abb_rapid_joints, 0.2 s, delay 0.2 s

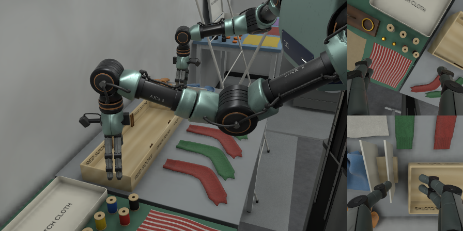R joints -6 61 81 63 -79 -77, 387 -588 146, 0 0 -100, 35 94 0, 54, tips 0 -36 146, 12 35 147, -12 35 147. L joints 45 -17 64 -13 -109 98, 613 96 252, 0 0 -100, 0 -100 0, 126, tips 0 75 145, 12 -74 147, -12 -74 147. Torso joints 880. Base. Camera 487 840 800, -3 -87 -50, -100 4 -1
T_ROB_R: MoveAbsJ [-6.4,61.4,81.4,62.6,-79.4,-77.1], vmax, fine, tool0;
T_ROB_R: g_MoveTo 54.4;
T_ROB_R: Set_thumb [0.0,-36.0,145.7];
T_ROB_R: Set_index [11.5,35.4,146.9];
T_ROB_R: Set_middle [-11.5,35.4,146.9];
T_ROB_L: MoveAbsJ [44.6,-16.7,63.9,-12.5,-109.3,97.7], vmax, fine, tool0;
T_ROB_L: g_MoveTo 126.1;
T_ROB_L: Set_thumb [0.0,75.2,145.4];
T_ROB_L: Set_index [11.5,-74.1,146.5];
T_ROB_L: Set_middle [-11.5,-74.1,146.5];
Set_torso [879.9];
Set_base [0.0,0.0,0.0];

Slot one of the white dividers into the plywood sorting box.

T_ROB_R: MoveAbsJ [-6.8,62.2,75.8,64.5,-76.3,-80.5], vmax, fine, tool0;
T_ROB_R: g_MoveTo 38.1;
T_ROB_R: Set_thumb [0.0,-28.0,145.7];
T_ROB_R: Set_index [11.5,25.6,146.9];
T_ROB_R: Set_middle [-11.5,25.6,146.9];
